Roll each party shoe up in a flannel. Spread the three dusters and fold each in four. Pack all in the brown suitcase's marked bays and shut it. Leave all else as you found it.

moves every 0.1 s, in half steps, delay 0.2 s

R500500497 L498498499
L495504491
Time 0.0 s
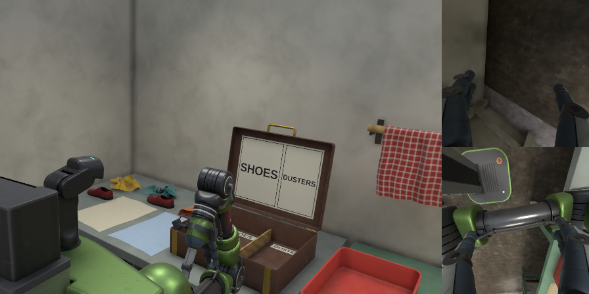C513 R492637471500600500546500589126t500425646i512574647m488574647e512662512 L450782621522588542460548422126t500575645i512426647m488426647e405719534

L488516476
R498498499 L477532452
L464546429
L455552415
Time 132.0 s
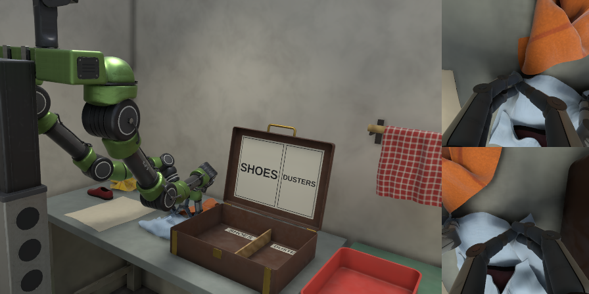C513 R477679653501600501581500441000t500494643i512503644m488507645e451621564 L455682674501600501581500441000t500510645i512498646m488498646e379617622

R489476484512500491500 L486468482512500491500
R489478484512500491500 L486470482511500493500
R491480485509500492500 L487474485509500495500
R491484488506500495500 L490478487508500496500
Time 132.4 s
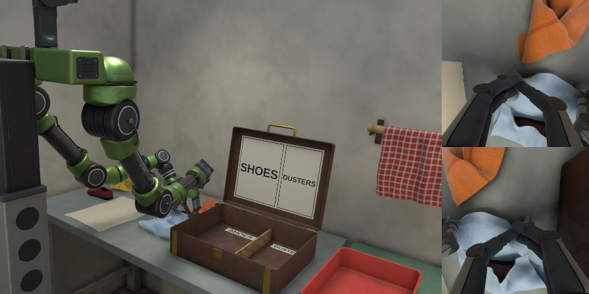C513 R475674651505600507581500441000t500494643i512503644m488507645e448626559 L453676672505600507581500441000t500510645i512498646m488498646e374623617

L493486492505500496500
R498494496
hold
hold
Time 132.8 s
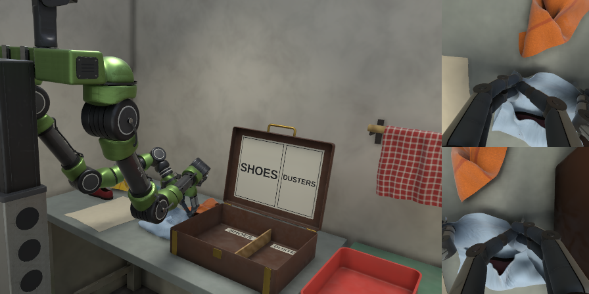C513 R474672649509599512581500441000t500494643i512503644m488507645e446629555 L451672669508599512581501441000t500510645i512498646m488498646e371627613

hold
R498498499501500498500
hold
R495498496 L496496495501500498500
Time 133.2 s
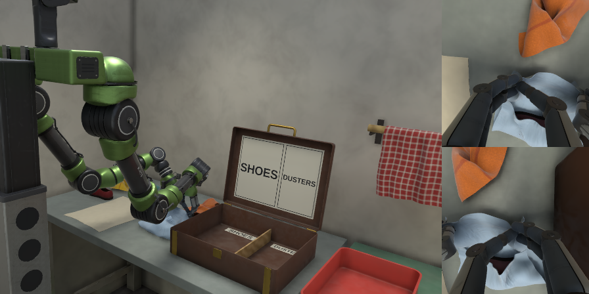C513 R474671649509599512581500441000t500494643i512503644m488507645e446629555 L451672669508599512581500441000t500510645i512498646m488498646e371627612

R493494492504500498500 L492492491502500497500
R488486483509500495500 L488484483508500493500
R483480477512500491500 L481478475512500491500
R479476471514500488500 L478472470516500489500
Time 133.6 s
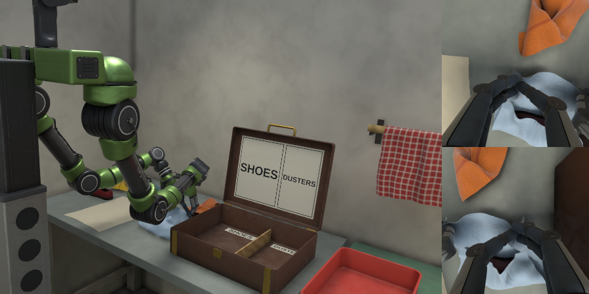C513 R473671648510599513581500441000t500494643i512503644m488507645e445629554 L450671669509599513581500441000t500510645i512498646m488498646e370627612

R478476470516500489500 L473472466516500489500
R478478470517500488500 L474472465516500489500
R476478469517500488500 L473476464517500488500
R476482469517500488500 L473478464517500488500
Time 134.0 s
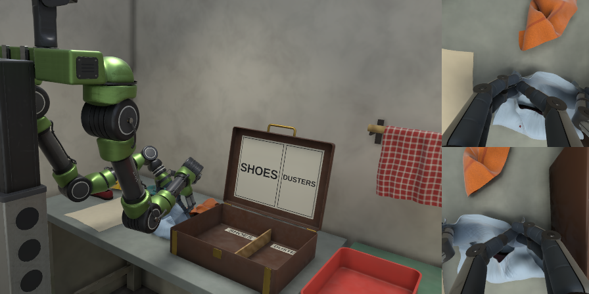C513 R470667644516596522581500441000t500494643i512503644m488507645e441633546 L447667664515596521581500441000t500510645i512498646m488498646e364632605

R476484466517500488500 L471482462518500486500
R475488463517500488500 L472484461518500486500
R475490463518500486500 L471490460518500486500
R474492465518500486500 L471494460518500486500
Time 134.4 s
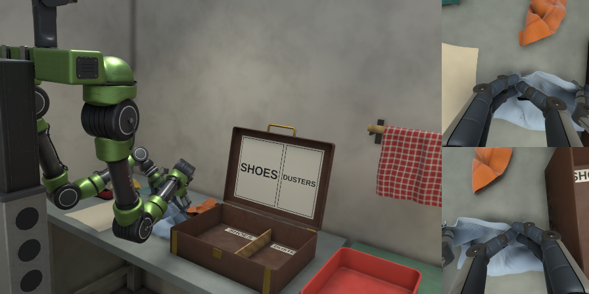C513 R466664639523592531581500441000t500494643i512503644m488507645e436637536 L442663658523592531581500441000t500510645i512498646m488498646e356637596

R474496465518500486500 L469496458519500485500
R474498465518500486500 L469500458521500486500
R473502464521500486500 L469504458521500486500
R473506464522500484500 L472508458521500486500
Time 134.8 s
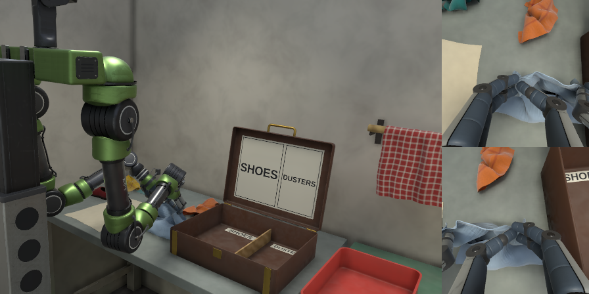C513 R462663633530586541581500441000t500494643i512503644m488507645e430640525 L438662652530586541581500441000t500510645i512498646m488498646e346640586

R473510464522500484500 L472512458521500483500
R474514465521500483500 L472516461521500483500
R476516466521500483500 L471522462522500484500
R477520467522500484500 L474524465522500484500
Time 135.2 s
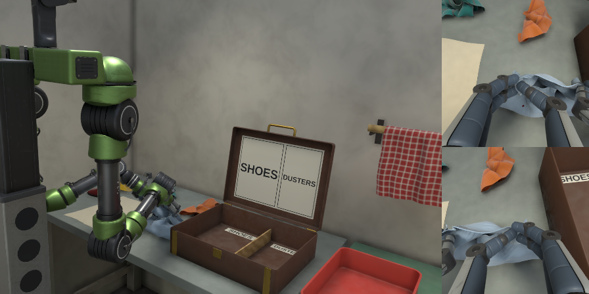C513 R458664627537577552581500441000t500494643i512503644m488507645e424641511 L433663645538577552581500441000t500510645i512498646m488498646e333641576

R478524470522500484500 L474528465522500484500
R479528471522500484500 L477532467519500485500
R482532474522500484500 L478536470519500485500
R486530479520500487500 L481534475518500486500
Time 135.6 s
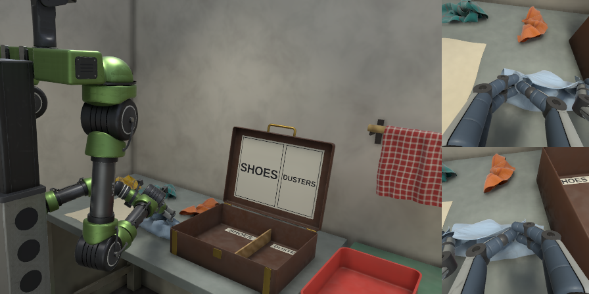C513 R454667622544566561581500441000t500494643i512503644m488507645e420639497 L429667639544566561581500441000t500510645i512498646m488498646e321639567

R489526484516500489500 L485528481516500489500
R493518489511500493500 L490520487511500493500
hold
L498504496
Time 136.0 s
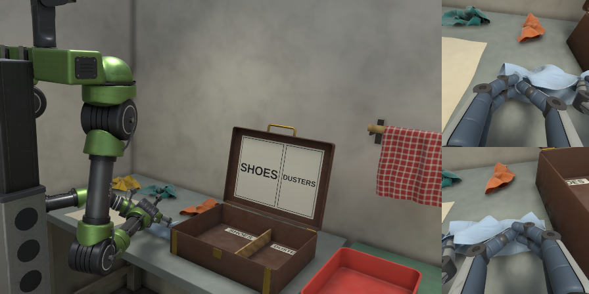C513 R452672619549555567581500441000t500494643i512503644m488507645e419637488 L426672635549556567581500441000t500510645i512498646m488498646e312637563

R498500499
hold
hold
hold
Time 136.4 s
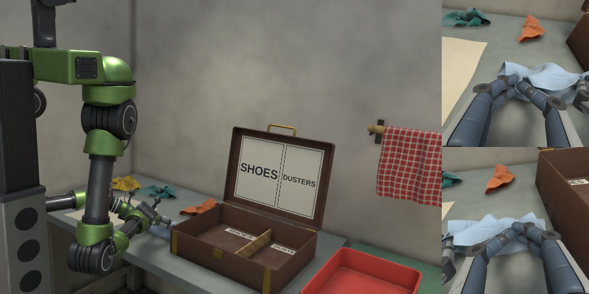C513 R452673619550554568581500441000t500494643i512503644m488507645e419637486 L425674635549554568581500441000t500510645i512498646m488498646e310636562

hold
L500500500
L502500501
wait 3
R498500496 L495502496
R496502492 L492504494
R494506485 L486508489
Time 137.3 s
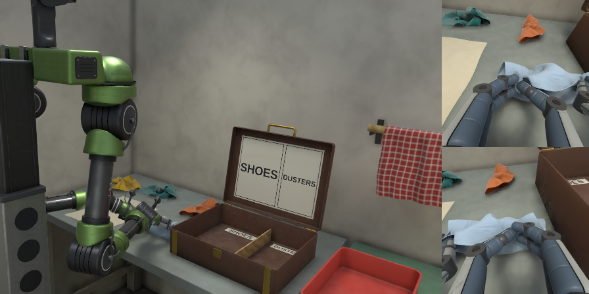C513 R452673618549554568581500441000t500494643i512503644m488507645e419637486 L426674635549554568581500441000t500510645i512498646m488498646e311636562

R492508481 L484510485
R492512478498498499500 L482512484
R490512480 L482514484
R492514481 L483516487
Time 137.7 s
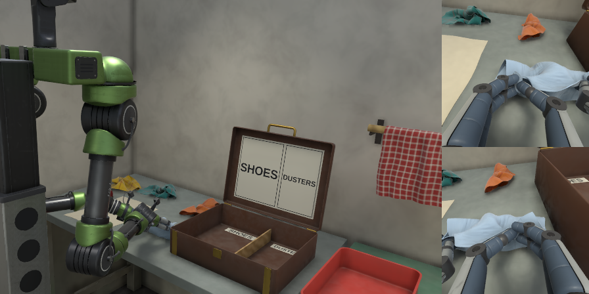C513 R451674617549554568581500441000t500494643i512503644m488507645e419636484 L424675633549554568581500441000t500510645i512498646m488498646e309635561

R493516482 L483518487
R495520484 L484518488
R494520485 L484520488
R495518486 L487518490
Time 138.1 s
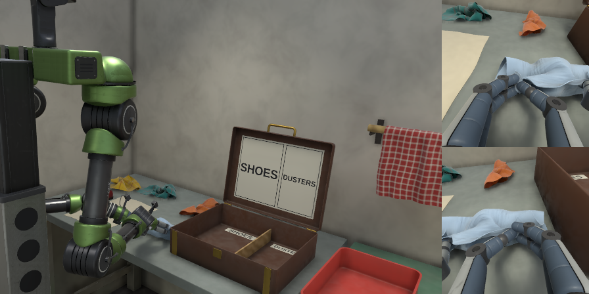C513 R450676613549554568581500442000t500494643i512503644m488507645e418635482 L421677631549554568581500441000t500510645i512498646m488498646e306634560

R496514489 L491514493
L494508495
hold
hold
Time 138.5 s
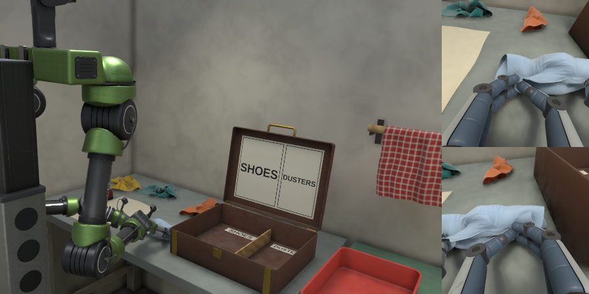C513 R449679611549554568581500442000t500494643i512503644m488507645e418635480 L419680629550554568581500441000t500510645i512498646m488498646e304633560

L497502500
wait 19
R501504498
R500506497 L498502499
R500508497 L498504499502498501500
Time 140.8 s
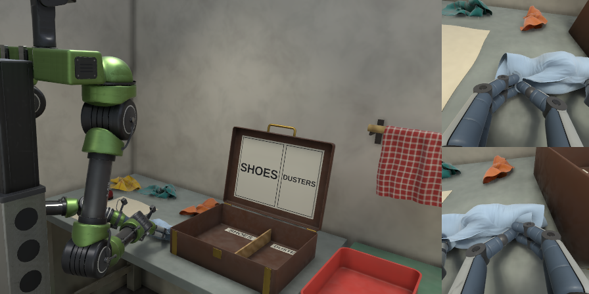C513 R448679611549554568581500442000t500494643i512503644m488507645e418634480 L419681629550554568581500441000t500510645i512498646m488498646e304633559

R498510496500502500500 L498508499
R498512496 L498508499
R495514496 L500508497
R495514496 L500508497
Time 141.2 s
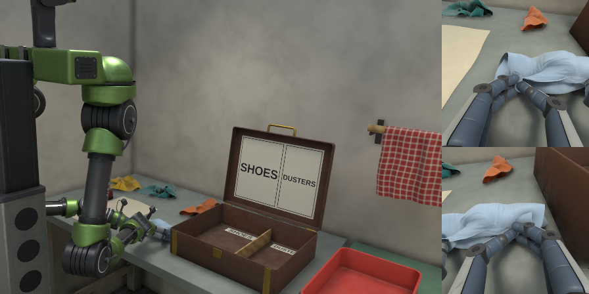C513 R448680611549553569581500441000t500494643i512503644m488507645e419634480 L419681629549554569581500442000t500510645i512498646m488498646e303633560

R497514498
hold
R500510497
hold
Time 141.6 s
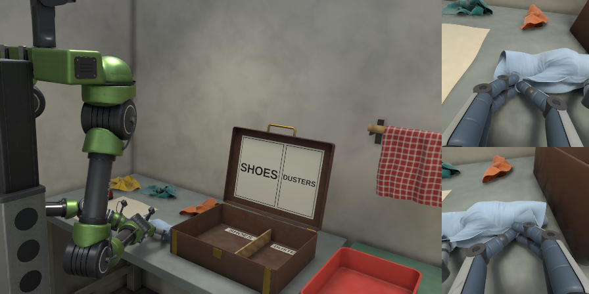C513 R448681611550553569581500441000t500494643i512502644m488507645e419634479 L419682628549554569581500442000t500510645i512498646m488498646e303633560

hold
R502500501500500500500
hold
hold
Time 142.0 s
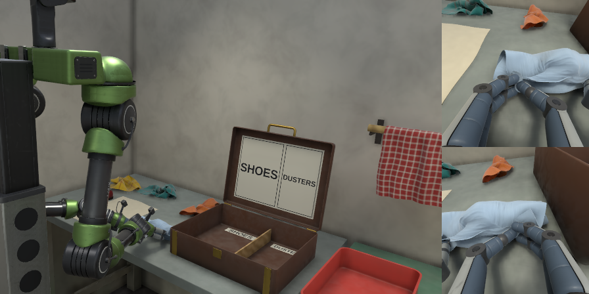C513 R447681611550553569581500441000t500494643i512502644m488507645e419634479 L419682628549554569581500442000t500510645i512498646m488498646e303633560

hold
hold
hold
R500500500500500500500
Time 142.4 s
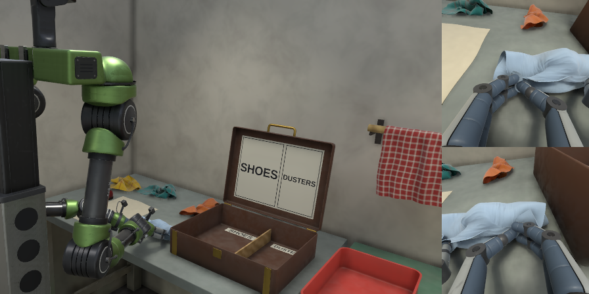C513 R448680611550552569581501441000t500494643i512502644m488507645e419634479 L419682628549554569581500442000t500510645i512498646m488498646e303633560

hold
hold
hold
hold
Rt500503498i500501500m500496498 Lt500492496i500505497m500503497
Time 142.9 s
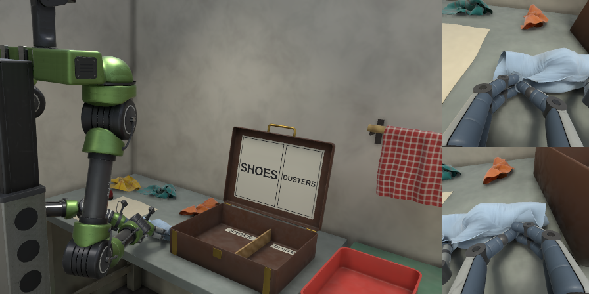C513 R448680611550552569581501441000t500494643i512502644m488507645e419634479 L419682628549554569581500442000t500510645i512498646m488498646e303633560

Rt500492501i500511502m500506500 Lt500503499i500492499m500491500
Rt500482502i500519502m500515501 Lt500513501i500480500m500480501
Rt500480503i500519503m500517501 Lt500516501i500478500m500478501
Ri500516502 Lt500517501i500481501m500482501
Rt500493501i500509501 Lt500512500i500491500m500491500
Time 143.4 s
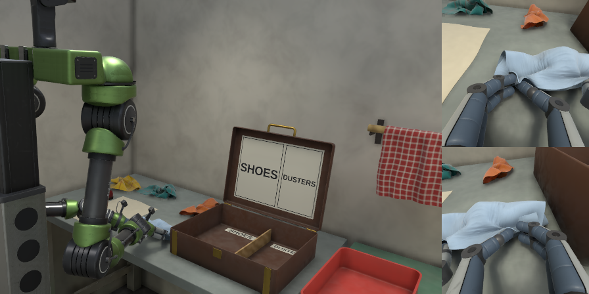C513 R448681611550552569581501441013t500484644i512513645m488515646e419634479 L419683628549554569581500442011t500516645i512488646m488488646e303633560

Ri500504500 Lt500507500
L500500500t500499500i500499500
Lt500498500i500501500m500502500
L500500500t500492499i500505499m500506499
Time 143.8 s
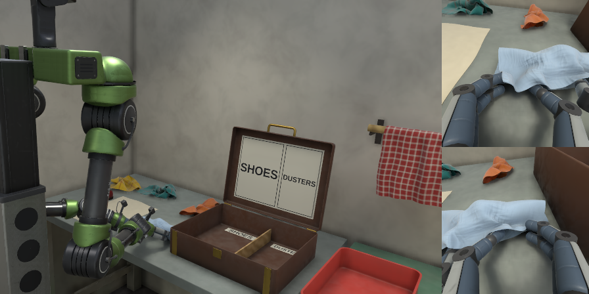C513 R448681611550552569581501441034t500474645i512525647m488525646e419634479 L419683628549554569581500442038t500530645i512475646m488475646e303633560

Lt500489497i500509498m500510498
Lt500488497i500509498m500509498
Lt500493498i500506499
Lt500499500i500502500m500502500
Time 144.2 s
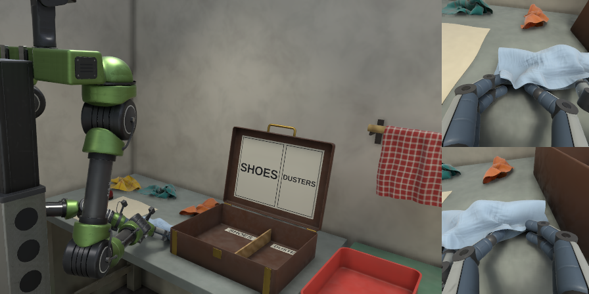C513 R448680611550552569581501441034t500474645i512525646m488525646e419634479 L419683628549554569581500442024t500521644i512480645m488481645e303633560

Lt500502502i500500501m500500501
Lt500503502m500499501
Lt500503502i500499501m500499501
hold
Li500499501
hold
R496500492497500500500 L495496494
R489502481494500501500 L490488487t500501500
R484492472492498504500 L483474479496502502500
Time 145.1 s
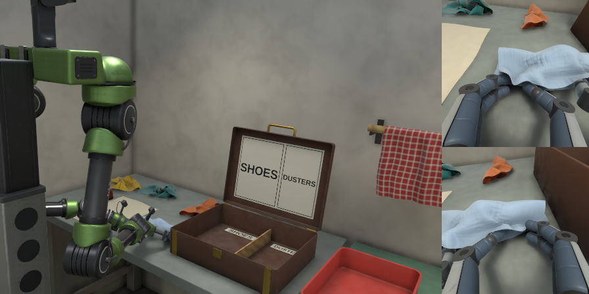C513 R448680611550552569581501441034t500474645i512525646m488525646e419634479 L419683628549554569581500442021t500521645i512482646m488484646e303633560

R479476468489498507500 L480460477492502504500
R481456473484498511500 L479446481485502509500
R486444479479500514500 L482438491482500514500
R493436487475500516500 L486434499477500517500
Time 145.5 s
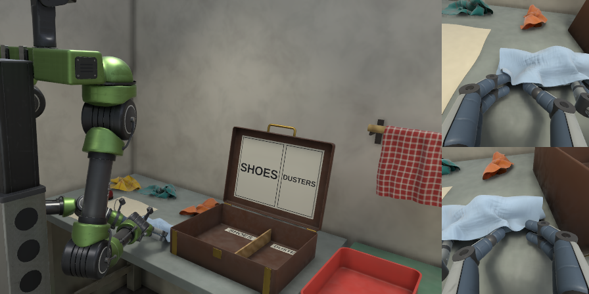C513 R445679607548556567581500442034t500474645i512525646m488525646e419633476 L417679626549556567581500441022t500521645i512482646m488484646e300632559

R497436490473500519500 L488434506474500520500t500505501i500493501m500491501
R501434493471500521500 L491432508471500521500
R501434493471502521500 L491432508471500521500i500493500
R499442494474502518500 L491440508475500519500
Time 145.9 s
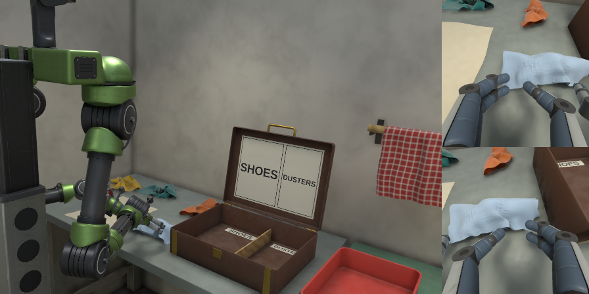C513 R443670604542569559581499442034t500474645i512525646m488525646e419633477 L414669624543568559581500441023t500522645i512482646m488483646e302632557

R499454494479500514500 L492452507481500515500m500499500
R500470497485500509500 L495470504487500510500
L497484500
hold
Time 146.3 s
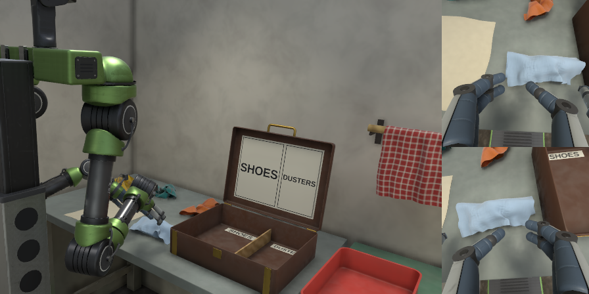C513 R443660603534581547581499442034t500474645i512525646m488525646e419637486 L412658626535580548581500441034t500526646i512475647m488475647e311636560

R498498499500500500500
L498498499
R498500499 Lt500501500i500499500m500499500
L491498511498496499500t500510500i500491500m500490500
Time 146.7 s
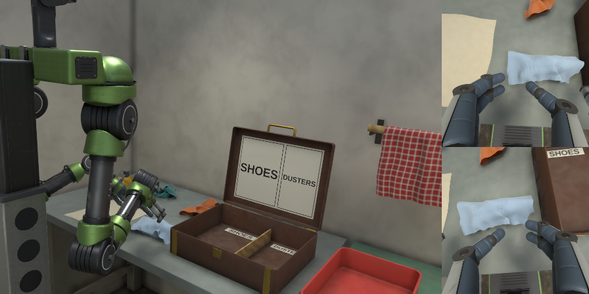C513 R443658603533584544581499442034t500474645i512525646m488525646e419637489 L412657626533583545581500441034t500526646i512475647m488475647e314637561

L482496527493490499500t500518500i500482500m500482500
L465494552488480499500t500523500i500477500m500477500
L453490575483472499500
L443490590478466498500
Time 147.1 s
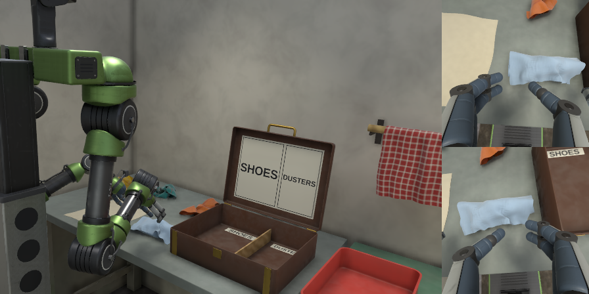C513 R443658603533584544581499442034t500474645i512525646m488525646e419637488 L410656627533583545582499443049t500534646i512468647m488468647e315637560

L439490595477464497500
L438490596477464497500
L437488595478464498500m500499500
L437488595478464498500
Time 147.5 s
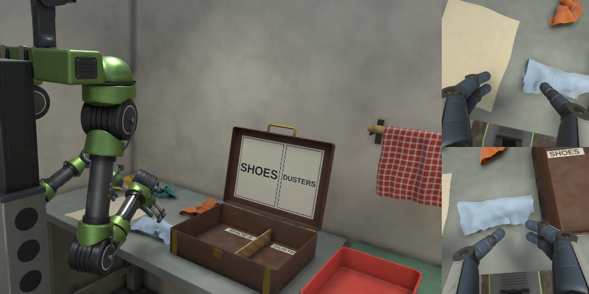C513 R443658603533583544581499442034t500474645i512525646m488525646e419637488 L402655641526588540591492459083t500550646i512451647m488451647e324639561

L437488595478464498500
L439490595478464498500
L439490595478464498500
L442494594480464500500
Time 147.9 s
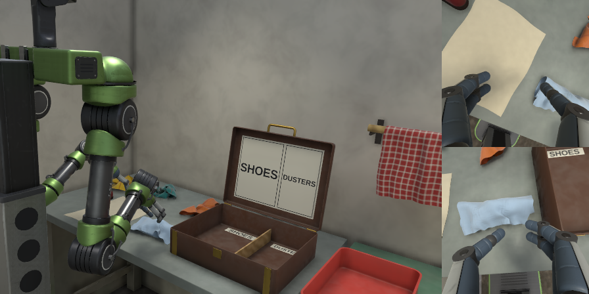C513 R443658603533584544581499442034t500474645i512525646m488525646e419637488 L391653658520593532597486481083t500551646i512451647m488451647e333641571

L443496593480464500500
L445498591483462499500
L446502590484460501500
L450504588486460502500
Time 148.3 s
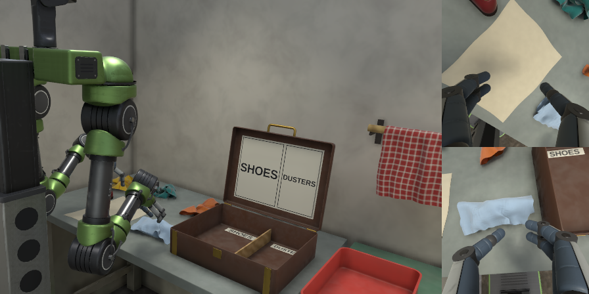C513 R443658603533584544581499442034t500474645i512525646m488525646e419637488 L380652674515596523599484504083t500551646i512450647m488451647e337641586

L453508587488460503500
L456508587488460503500
L457510585488460503500
L458510584488460503500
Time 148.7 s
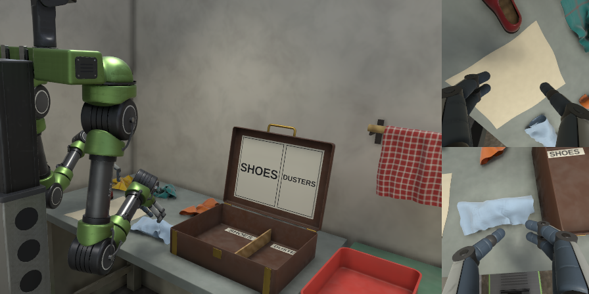C513 R443658603533584544581499442034t500474645i512525646m488525646e419637488 L371653690510598517595486528083t500551646i512450647m488451647e339638599

L458512584489460504500
L458512584490460503500
L457512585490460503500
L458512584490460503500
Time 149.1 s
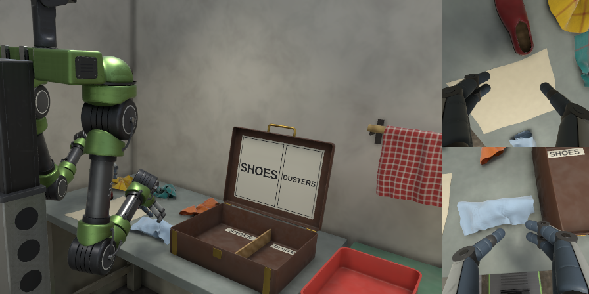C513 R443658603533584544581499442034t500474645i512525646m488525646e419637488 L364656705505599510585491551083t500551646i512450647m488451647e339635611

L456512583489460504500
L461510573490464503500
L469508560493472502500
L482504537496482502500
